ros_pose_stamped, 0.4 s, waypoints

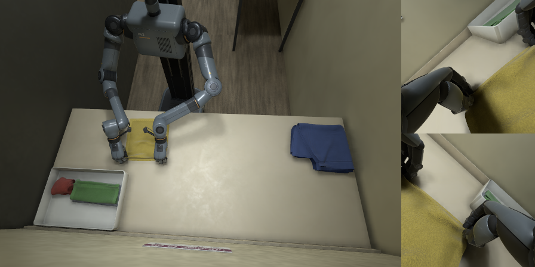R 707 -107 20, 2 2 -100, 97 25 2, 0, tips 18 42 121, 25 59 125, 6 59 125, -13 53 121. L 674 101 20, 2 0 -100, -99 -10 -2, 0, tips 18 -42 121, 25 -60 124, 6 -58 124, -13 -53 121. Base. Camera 964 430 1196, -37 -10 -92, -18 98 -4
right_pose: {position: {x: 0.7066, y: -0.1073, z: 0.0203}, orientation: {x: 0.614, y: 0.789, z: 0.012, w: 0.001}}
right_gripper: {position: 0.0000}
right_thumb: {thumb_x: 0.0181, thumb_y: 0.0422, thumb_z: 0.1211}
right_index: {index_x: 0.0245, index_y: 0.0587, index_z: 0.1249}
right_middle: {middle_x: 0.0056, middle_y: 0.0586, middle_z: 0.1246}
right_ring: {ring_x: -0.0131, ring_y: 0.0526, ring_z: 0.1212}
left_pose: {position: {x: 0.6740, y: 0.1008, z: 0.0199}, orientation: {x: -0.742, y: 0.670, z: -0.007, w: 0.009}}
left_gripper: {position: 0.0002}
left_thumb: {thumb_x: 0.0181, thumb_y: -0.0420, thumb_z: 0.1213}
left_index: {index_x: 0.0246, index_y: -0.0597, index_z: 0.1245}
left_middle: {middle_x: 0.0056, middle_y: -0.0578, middle_z: 0.1244}
left_ring: {ring_x: -0.0131, ring_y: -0.0526, ring_z: 0.1210}
base: {forward: 0.0000, left: 0.0000, turn_left: 0.000}

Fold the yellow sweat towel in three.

right_pose: {position: {x: 0.7045, y: -0.1079, z: 0.0305}, orientation: {x: 0.614, y: 0.789, z: 0.016, w: 0.005}}
right_thumb: {thumb_x: 0.0201, thumb_y: 0.0623, thumb_z: 0.1120}
right_index: {index_x: 0.0236, index_y: 0.0421, index_z: 0.1176}
right_middle: {middle_x: 0.0056, middle_y: 0.0495, middle_z: 0.1205}
right_ring: {ring_x: -0.0131, ring_y: 0.0518, ring_z: 0.1212}
left_pose: {position: {x: 0.6718, y: 0.1009, z: 0.0275}, orientation: {x: -0.743, y: 0.670, z: -0.007, w: 0.008}}
left_gripper: {position: 0.0000}
left_thumb: {thumb_x: 0.0201, thumb_y: -0.0620, thumb_z: 0.1121}
left_index: {index_x: 0.0237, index_y: -0.0438, index_z: 0.1183}
left_middle: {middle_x: 0.0056, middle_y: -0.0494, middle_z: 0.1208}
left_ring: {ring_x: -0.0132, ring_y: -0.0531, ring_z: 0.1210}
base: {forward: 0.0002, left: 0.0000, turn_left: 0.000}
